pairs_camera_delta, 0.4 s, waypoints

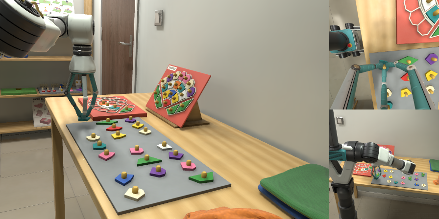R -280 17 983, -6 96 27, 99 9 -10, 9, tips 0 -9 199, 9 6 199, -10 6 199. Base. Camera 1125, 6 -96 -26

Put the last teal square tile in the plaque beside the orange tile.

position x=+1 y=-7 z=-1 rotation rx=+0.0 ry=-0.8 rz=-0.1 grip=-9 thumb thumb_x=+0 thumb_y=+11 thumb_z=-4 index index_x=-14 index_y=-9 index_z=-6 middle middle_x=+13 middle_y=-7 middle_z=-5 | base forward=+0 left=+0 turn_left=+0.0
